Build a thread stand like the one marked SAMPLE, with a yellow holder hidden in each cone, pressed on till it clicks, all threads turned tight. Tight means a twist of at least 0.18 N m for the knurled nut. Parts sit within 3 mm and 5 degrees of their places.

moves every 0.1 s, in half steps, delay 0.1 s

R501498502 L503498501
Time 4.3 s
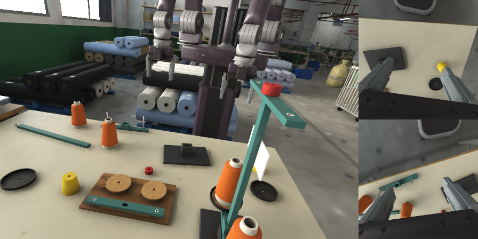C525 R485553472500600501596500473094e499432497 L560557429500600500596500473094e579439459

R489498497 L512496492500496500500
R470498491500498500500 L529492474500490500500
R446498482500494500500 L550488453500484500500
R424498472500494500500 L567482434500476500500
R410502468501492502500 L577480425500472500500
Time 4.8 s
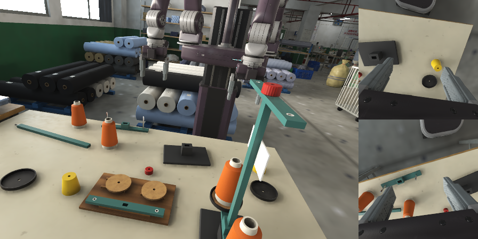C525 R476553469501600501597499475094e495434496 L568555422499600500598501482094e583439456

R406510469499492503500 L582480421497472499500
R420534473499492503500 L582480421497472499500
R440564481499492503500 L582478421499472498500
R461586489501492502500 L580478422499472498500
R474596491499492503462 L579480425499472498500
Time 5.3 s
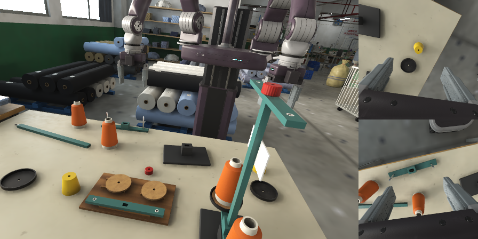C525 R456564461501600501598499482094e481444490 L589550401499600501600501507094e597440448

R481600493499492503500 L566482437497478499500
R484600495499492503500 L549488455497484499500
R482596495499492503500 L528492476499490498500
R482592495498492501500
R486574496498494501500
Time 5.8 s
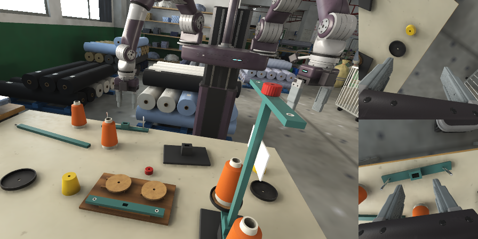C525 R451590459501600501599499490056e472467482 L602547389500600500597500523094e605445443

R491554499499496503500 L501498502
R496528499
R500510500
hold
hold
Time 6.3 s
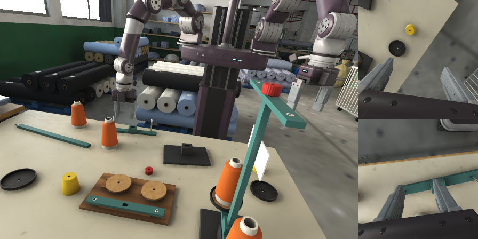C525 R449600459501600501600499492056e469479480 L601547389500600500597500523094e605445443

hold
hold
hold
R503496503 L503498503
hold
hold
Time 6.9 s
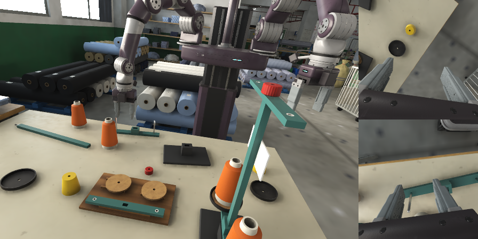C525 R449600459500600501600500492056e469478480 L602547389500600500597500523094e605445443

R501498502
L501498502
R506498498500498500500
R522500484498496501500
R543502471498494501500
R563508459500492500500
R568518455499490498500
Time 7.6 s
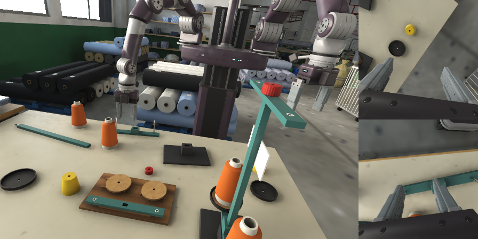C525 R453600456500600500600500495056e472478477 L602547389500600500597500523094e605445443

R545538469
R517550488
R503544501
R499526503
R501510502
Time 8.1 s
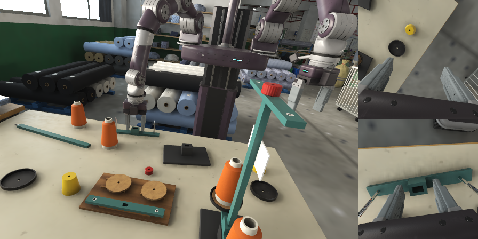C525 R463610449501600501600499499056e477487471 L602547389500600500597500523094e605445443

hold
R501498502
R501498502500498500460
R501498502500498500460
R501498502500500500460
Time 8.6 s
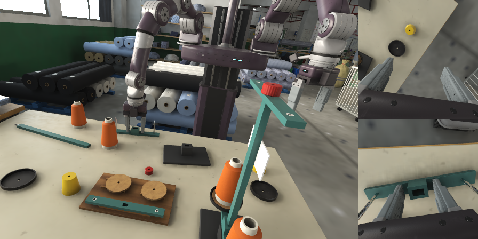C525 R463611449501600500600499499045e477489471 L602547389500600500597500523094e605445443

R501498502500500500490
R501498502500500500490
R501484502500500500490
R501462502
R514442491
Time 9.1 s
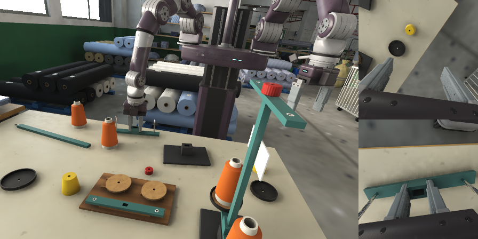C525 R463609449501600500600499500033e477488471 L602547389500600500597500523094e605445443

R537432478
R563438461
R581456451500498500500
R590468446
R592472446500498500500 L501498502
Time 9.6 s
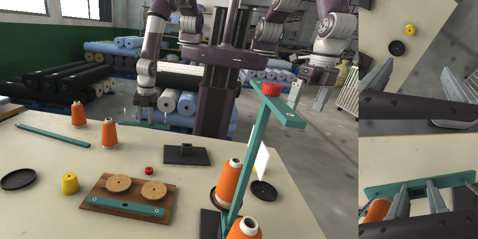C525 R476596440500600500600500500033e487475468 L602547389500600500597500523094e605445443

R591472444
R591472444499496498500
R593480443
R595488442
R592500446499498498500
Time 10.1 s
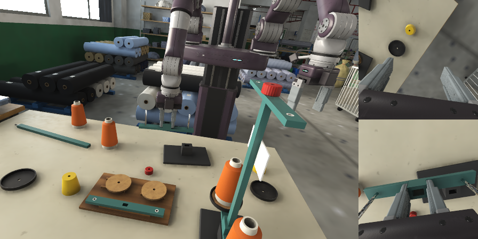C525 R500590425500600501600500502033e504472462 L602547389500600500597500523094e605445443

R588510447
R570516457497498499500
R551514469
R531508484
R511502494
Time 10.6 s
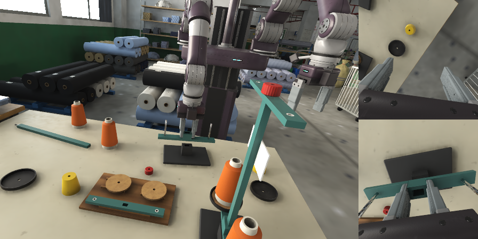C525 R518593414500600501600500504033e518480457 L602547389500600500597500523094e605445443

hold
hold
hold
hold
R500512500
R500524500500498500500
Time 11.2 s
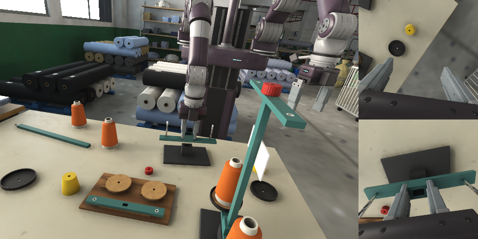C525 R519594414500600500600500503033e518481457 L602547389500600500597500523094e605445443

R500524500
R498514501500500500500
R499506503
R499502504500500500515
hold
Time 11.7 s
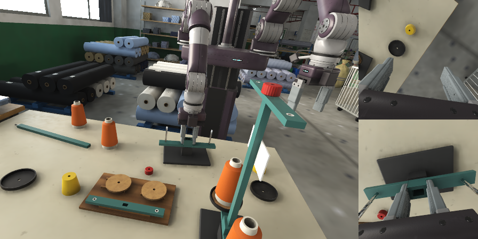C525 R519599413500600501600499504033e518486456 L602547389500600500597500523094e605445443

hold
hold
R501494502
R501474502
R499454503500502500500
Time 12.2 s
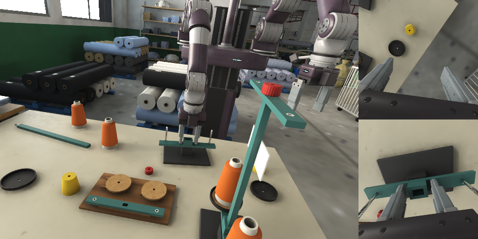C525 R519598413500600501600500504048e518486456 L602547389500600500597500523094e605445443

R499444503501512497500
R499446503503524497500
R499458503505532496500
R499472504507536496500
R501478502507538496500
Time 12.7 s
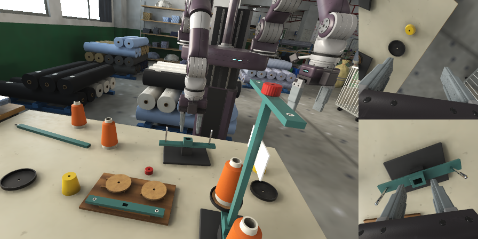C525 R519586413503600503599498486048e518476458 L602547389500600500597500523094e605445443

R501478502507538496496
R499478504505536494500
R499478504505536494500
R499480504505536494500
R499480503507536496500
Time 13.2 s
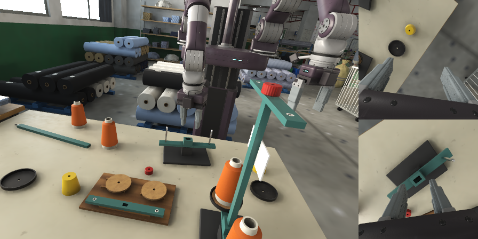C525 R519581414509599506588495453044e516473458 L602547389500600500597500523094e605445443

R496482501507536496500
R494484502505538496500
R492488502505536494500
R489492504505536494500
R486494502505536496500
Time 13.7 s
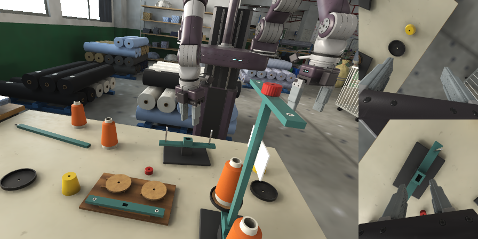C525 R518577413515599507567495426044e513470458 L602547389500600500597500523094e605445443

R484496501505538496500
R482498502505538494500
R482498502505536494500
R482498502505536496500
R481498500505536496500
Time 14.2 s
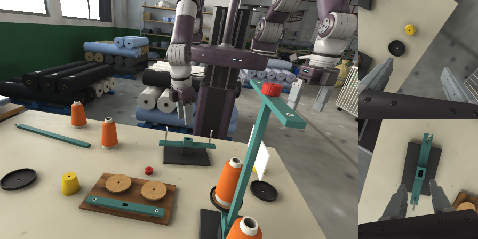C525 R514577413521598506538498407044e508471459 L602547389500600500597500523094e605445443

R482498502505534496500
R484498501505532496500
R488498502503526497500
R492498502501516497500
R497498503501508497500
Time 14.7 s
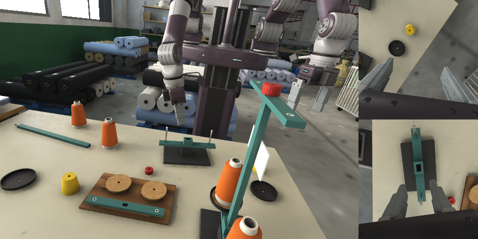C525 R510577413525597504511501401044e504471459 L602547389500600500597500523094e605445443

hold
hold
hold
B503496496
R499498503 B509488490
B516478482
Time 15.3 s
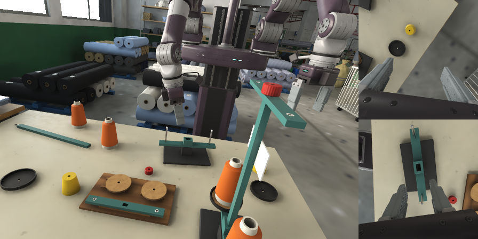C525 R509576413526596504508501400044e503471459 L601547388500600500597500522094e604445442

B522470475
B528463468
B532456463
B535450459
B538447456
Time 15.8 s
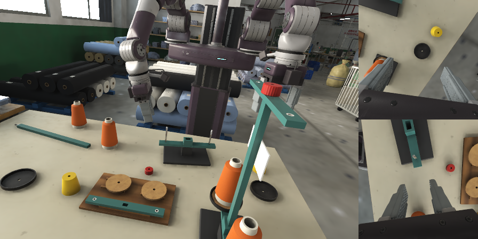C525 R477577412526596501498502400044e476471459 L567547379500600500599500513094e575445432

B539445454
B539444453
B539444454
B538447455
B535452459
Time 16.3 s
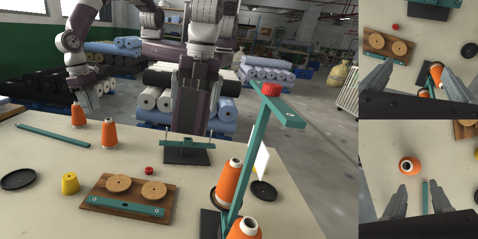C525 R424577418526596497482502402044e431471465 L507547370500600500600500496094e525445422

B531458464
B526464470
B520471476
B514480483
B508490491
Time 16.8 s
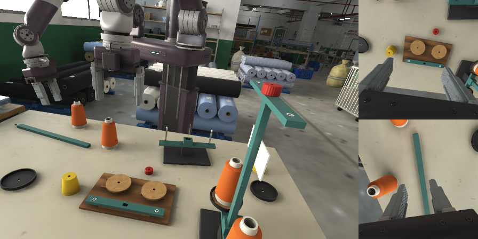C525 R386577429526596493470501405044e399471474 L462547371500600500599500484094e486444420

hold
R508498498501500502500
hold
hold
hold
